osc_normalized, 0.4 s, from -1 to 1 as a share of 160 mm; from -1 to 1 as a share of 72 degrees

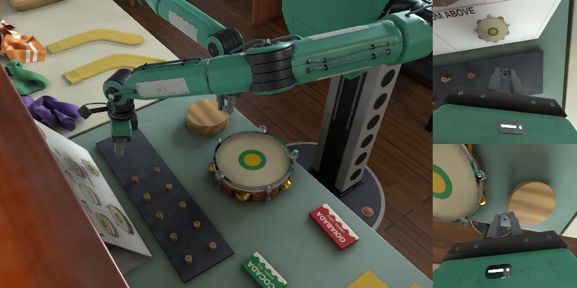R 417 -72 98, 0 1 -100, 35 -94 -1, 21. L 732 -144 60, 20 -8 -98, -36 -93 0, 21. Base. Camera 968 675 877, -40 -58 -71, -82 58 -1

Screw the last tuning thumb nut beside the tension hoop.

[0.071, -0.251, -0.026, -0.007, 0.000, 0.000, 0.79, -0.264, 0.576, 0.167, 0.001, 0.006, 0.064, 0.80, 0.000, 0.000, 0.000]
